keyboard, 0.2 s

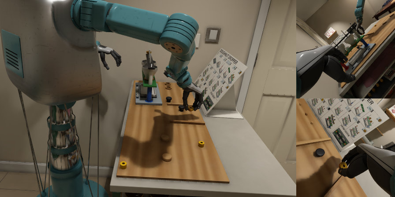R 226 458 958, 0 100 0, 94 0 35, 22, tips 15 27 124, 21 64 126, 4 64 126. L -181 391 1314, 41 91 -11, -88 42 23, 54, tips 15 -12 125, 21 -81 126, 4 -82 125. Base. Camera 532, 3 41 91, 100 -7 0

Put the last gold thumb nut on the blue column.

R> a28 r30 w22 q6 x15 thumb 1 4 -2 index 0 -2 -1 middle 0 -1 -1
